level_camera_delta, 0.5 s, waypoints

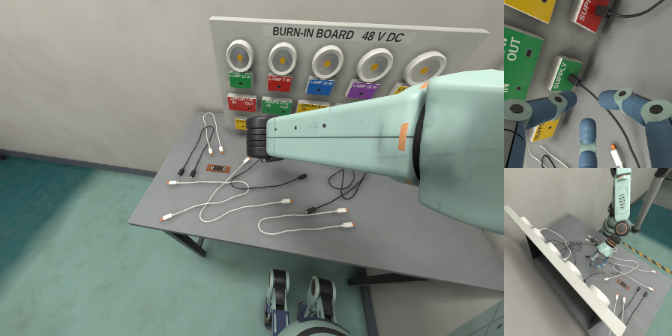R 83 391 418, 23 66 71, -22 75 -62, 26, tips 0 -21 147, 18 10 146, -18 11 147. Base. Head 10 54. Camera 1324, 0 80 59, 100 0 0

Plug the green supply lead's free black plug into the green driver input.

R551530419501560499501t500501499i500500500m500500500 B500500500
